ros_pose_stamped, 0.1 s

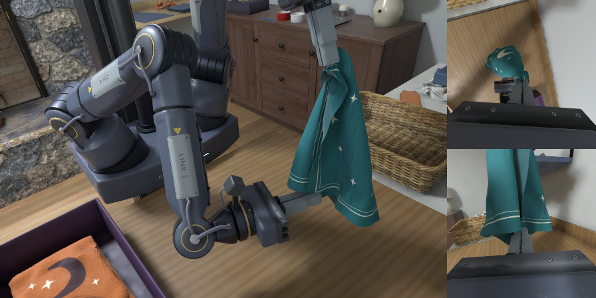R 582 42 145, 35 94 2, 94 -35 0, 2. L 584 51 401, 34 1 -94, 86 -40 31, 2. Base. Camera 860 -319 558, -69 46 -55, 60 79 -10
right_pose: {position: {x: 0.5822, y: 0.0423, z: 0.1445}, orientation: {x: -0.574, y: -0.401, z: -0.586, w: 0.408}}
right_gripper: {position: 0.0018}
left_pose: {position: {x: 0.5838, y: 0.0512, z: 0.4009}, orientation: {x: 0.825, y: 0.539, z: 0.145, w: 0.091}}
left_gripper: {position: 0.0018}
base: {forward: 0.0000, left: 0.0000, turn_left: 0.000}

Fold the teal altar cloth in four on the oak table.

right_pose: {position: {x: 0.5824, y: 0.0422, z: 0.1445}, orientation: {x: -0.574, y: -0.401, z: -0.586, w: 0.407}}
right_gripper: {position: 0.0000}
left_pose: {position: {x: 0.5838, y: 0.0511, z: 0.4010}, orientation: {x: 0.825, y: 0.539, z: 0.145, w: 0.091}}
left_gripper: {position: 0.0021}
